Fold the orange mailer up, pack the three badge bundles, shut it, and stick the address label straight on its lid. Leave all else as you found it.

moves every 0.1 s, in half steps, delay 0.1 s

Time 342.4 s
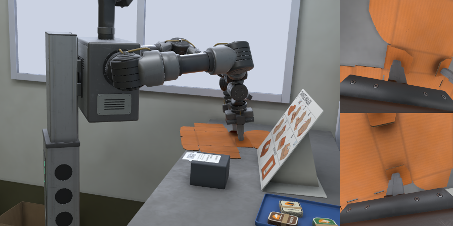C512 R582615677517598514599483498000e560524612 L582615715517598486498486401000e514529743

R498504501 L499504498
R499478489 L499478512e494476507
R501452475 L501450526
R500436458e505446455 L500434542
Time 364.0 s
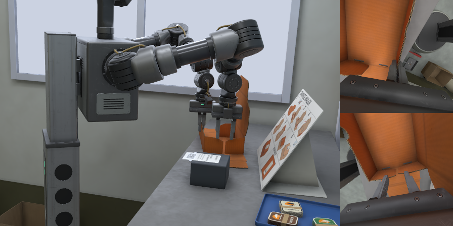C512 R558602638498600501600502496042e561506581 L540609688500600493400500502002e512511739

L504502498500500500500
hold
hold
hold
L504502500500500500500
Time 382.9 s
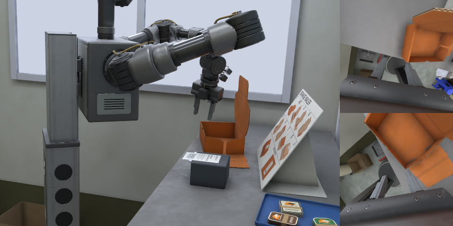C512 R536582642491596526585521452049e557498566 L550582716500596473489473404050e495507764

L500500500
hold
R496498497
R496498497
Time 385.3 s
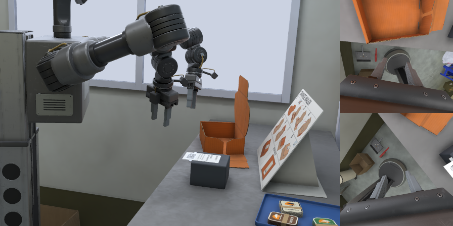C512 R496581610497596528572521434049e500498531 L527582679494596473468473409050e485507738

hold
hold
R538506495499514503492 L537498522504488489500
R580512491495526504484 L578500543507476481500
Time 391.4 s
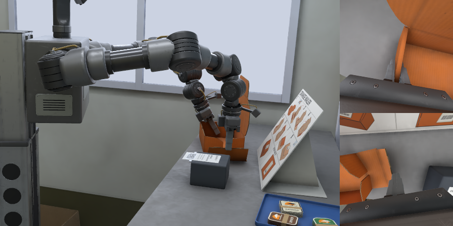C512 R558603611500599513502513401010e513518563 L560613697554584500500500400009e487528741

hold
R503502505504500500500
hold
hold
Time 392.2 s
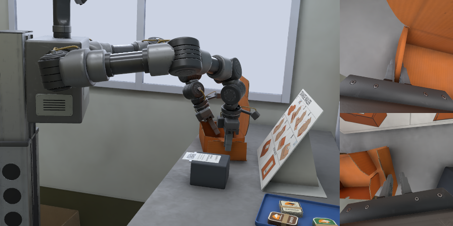C512 R558605615501598521503521402019e513520560 L560613697554584500500500400009e487528741

R500554496510506502500
R503546496
R502518504500500500500
R502488513496500500500
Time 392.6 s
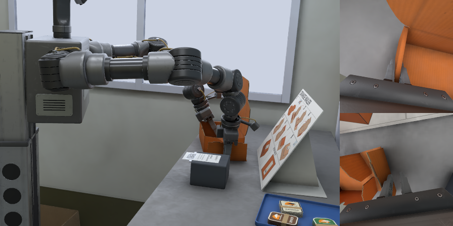C512 R558613614500597526499526403019e514527556 L560613697554584501500500400009e487528741

R502466519496498500500
R501458526496496500504e498462532
R503456534496492497500
R505456542496492497514
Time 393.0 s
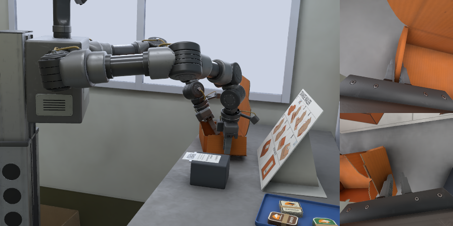C512 R558606618500597523502523403021e513520562 L560613697554584500500500400009e487528741

R504460549495492498500
R505464557496494500518
R504476564496496500500
R503490567496498500513
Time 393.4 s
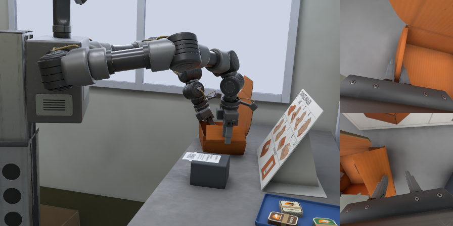C512 R558598629500598520506520402051e512516575 L560613697554584500500500400009e487528741

R503506567
R503520563496502497493
R503534547492504493500
R500544529486506485487
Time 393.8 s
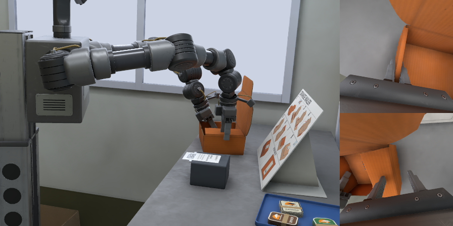C512 R558601641502599517506517402057e510519589 L560613697554584500500500400009e487528741

R501546511483508475500
R504540500485508467492e507524486
R508530494489506463500e509522478
R509524491491506462490e508518474
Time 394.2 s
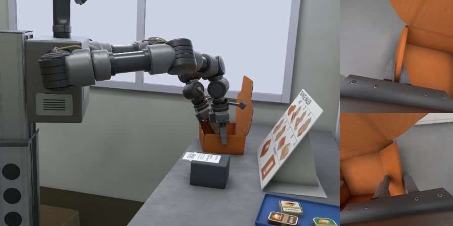C512 R559608642523597506503506400039e511524589 L560613697554584500500500400009e487528741

R508518494493506461500e506518480
R507514492494506463490e506528484
R507514492495504467500e506534490
R506516488496502473490e507544486
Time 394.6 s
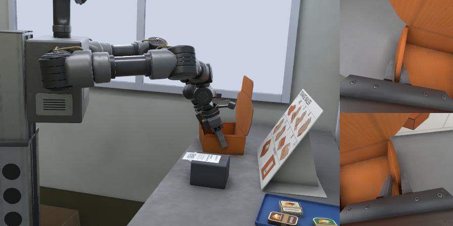C512 R559610641547588502500502400021e512528586 L560613697554584500500500400009e487528741

R507518486497502484490e507540488
R505520487497500495492
R506524488
R506528488
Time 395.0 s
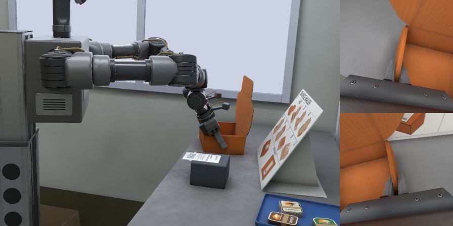C512 R559611640554584501500501400009e513533583 L560613697554584500500500400009e488528741

R506532488
R504532489
R504532489
R504532489
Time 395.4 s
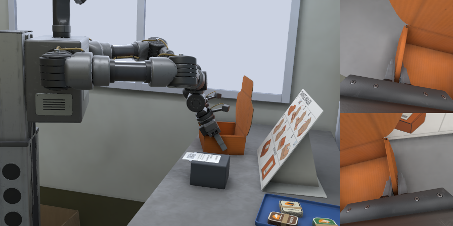C512 R560613640555584501501500400009e513534583 L560613697554584500500500400009e488528741

R504532489
R504532489
R504536489
R504538489
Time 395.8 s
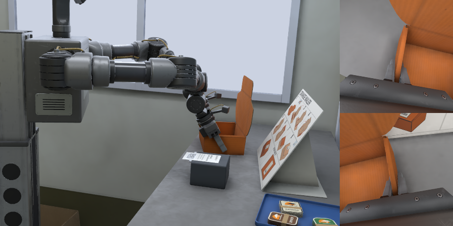C512 R559614640554584501501500400009e513535583 L560613697554584500500500400009e488529741

hold
R506536490499502503500
hold
hold
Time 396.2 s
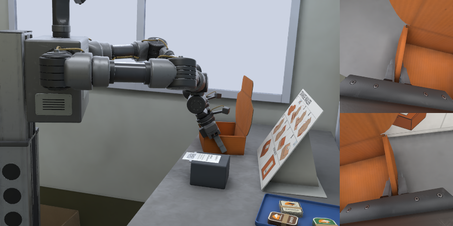C512 R559615640553585501500500400009e513535584 L560613697554584500500500400009e488529741

hold
R506522493497502499512 L501510497501502502512
R507514497499502498527 L503510496501502502527
R506504499 L502510495
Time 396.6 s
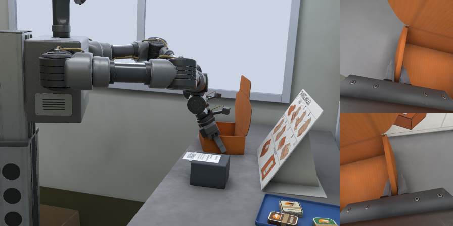C512 R559615640552585500500500400023e513536584 L559613697553585500500500400015e488529741

R506496504499502498500 L505506496
R505496502 L503500496500502500500
R503494501500500500505 L500496500499502503505
R497480499507496519500 L496480500492506521500
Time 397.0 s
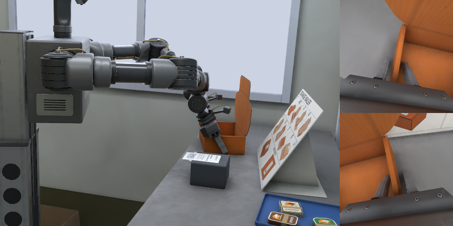C512 R560614640552585500499500400041e513535584 L560614696552585499499500400041e488529740

R493458499513490541504 L494458501487510542504
R489442496520486552500 L489442501483516552500
R487436495523484553505 L487434500479518554505
R486428493527482552500e500454476 L485428505476518551500
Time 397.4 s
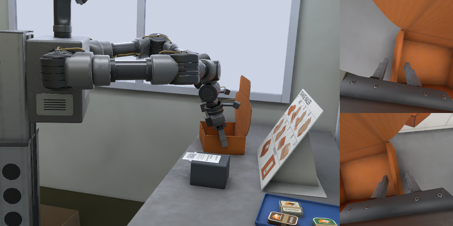C512 R558605640524596513506512401050e514529578 L558604697523596486491488401050e490522735

R483422488529478546500e498446472 L480422509473520546500
R475434457519472526500e500454434 L459426526485536525500
R463456422507466506500e498458397 L439438540497552499500
R454472402502462495500e492462380 L423452552505562487500
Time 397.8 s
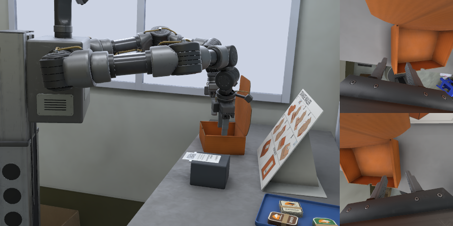C512 R555593634501596527517527405050e513522572 L553591700500597474477475406050e492515728

R451474402501460493500 L419460554505564482500
R454476402501460493500 L421476553503564483500
R457476401501460493500 L426496553502564481500e433474583
R456476399500460491500 L427516550500564482500
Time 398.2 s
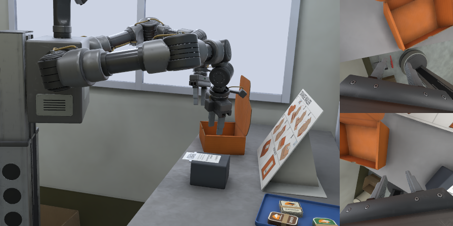C512 R545588615499596528544526414050e511515548 L537585711502597476436483425050e479506746

R456474399500460491500 L424528550499564483500
R455474400498460492500e453462411 L422540550496564482500
R459476409499464494500e451460421 L429544547496558482500
R473486438500476496500 L453532531497538488500
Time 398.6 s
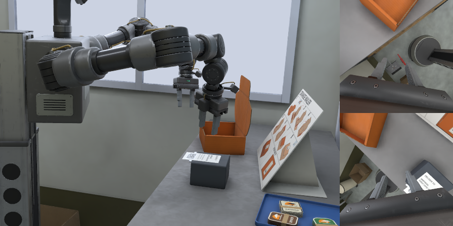C512 R537583594498596527567522429050e503511528 L522591721504596474408493461050e466506762

R488496475 L482512513498516496500
L500502500
hold
hold
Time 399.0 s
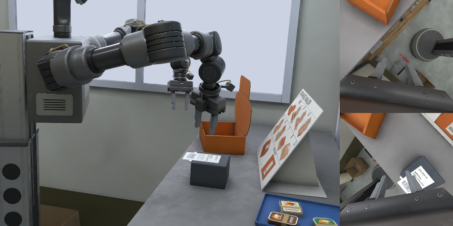C512 R534582589497596528572521434050e499508521 L518594724503596472404495472050e460509767

B504500501
B515500502
B530500502
B544500498
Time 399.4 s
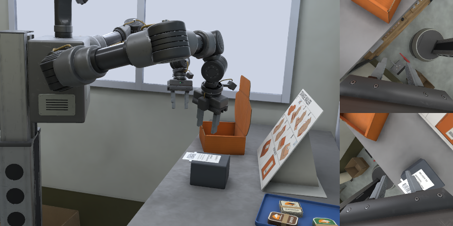C512 R539581593497596528574521436050e507508524 L520593727505596473405496470050e463509770

B554499496
B559499497
B557498499
B550498501
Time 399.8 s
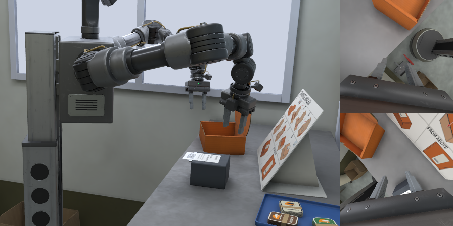C512 R565582598496596528574521436050e531508528 L544594732504596472405495469050e485509774

B538498501
B524498501
hold
hold
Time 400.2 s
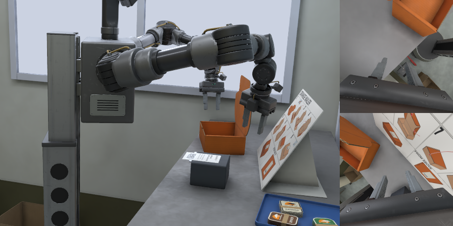C512 R576582599496596527574522436050e542508530 L556594734504596472405495469050e496509775

hold
hold
hold
hold
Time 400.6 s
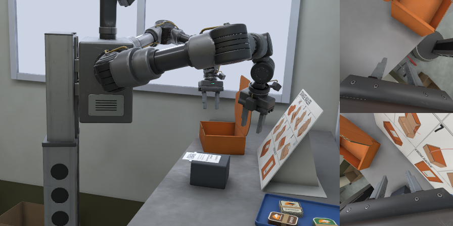C512 R575581599496596528574521436050e542508530 L554594734504596472405496469050e496509775

hold
hold
hold
hold
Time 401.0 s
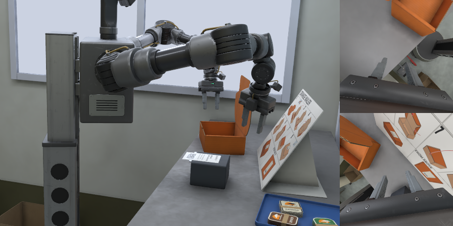C512 R575582600496596528574521437050e542508530 L554594734504596472405495469050e495509775

R495508456494490501503 B500500500
R487514409486480502504e475476470
R484518382481476502500e469472464
R485516381481474502500e473482466
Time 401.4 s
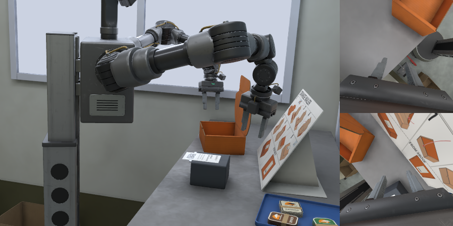C512 R573584585493598520581517443054e539505526 L554594734504596472405495469050e495509775

R484518383481474502500e474486468
R487518384481474502504e472476474
R486518383480474501500e473480475
R485518385480474501500e476492474
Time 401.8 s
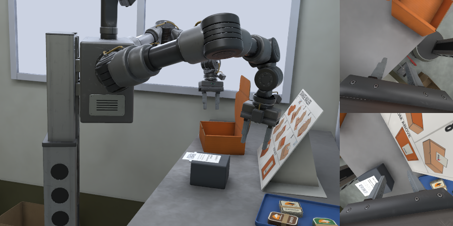C512 R571587565489599507589513455058e534502521 L554594734504596472405495469050e495509775

R489518383481476502500e479500475
R495518383481474502505e483502477
R508518386480474501500e488504484
R521518390479474499500e497504493
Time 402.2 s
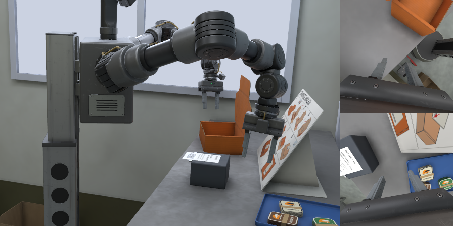C512 R569591539488599491596509473063e529502514 L554594734504596472405495469050e495509775

R539518395479474499500
R555516401479474497504
R569516412480476496500
R578514423482478495500
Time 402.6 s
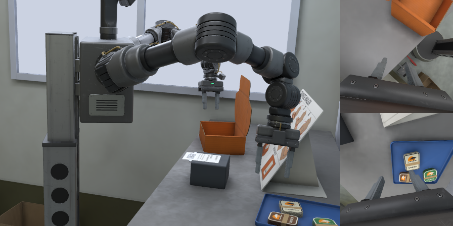C512 R579595518492597477599505489067e532504516 L554594734504596472405495469050e495509775

R586514430484478494500
R589512436483478493503e540536538
R592512438485478492500e541552536
R585512442486480493500e539560535
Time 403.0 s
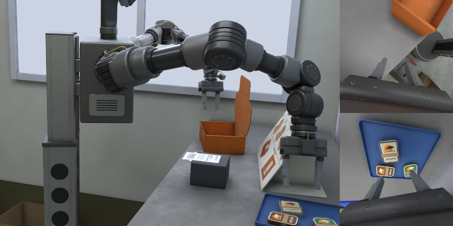C512 R594597506498594467600502502070e538508522 L554594734504596472405495469050e495509775

R557510462491488495500e525542526
R524504486e512520512
hold
R501498502
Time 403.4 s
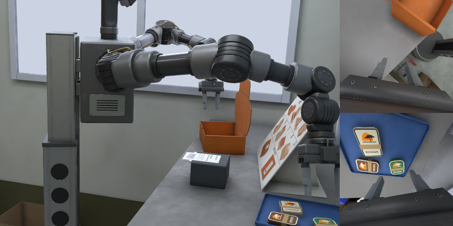C512 R603598500503593463600500509070e543516527 L554594734504596472405495469050e495509775

hold
hold
hold
R502530490500510500500
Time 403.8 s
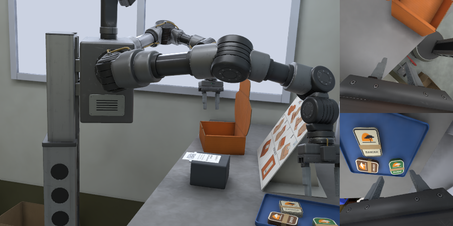C512 R604598500503593463600500509070e543517527 L554594734504596472405495469050e495509775

R503558479500518500500
R505572478500520500500
R506562484500514500500
R503548492
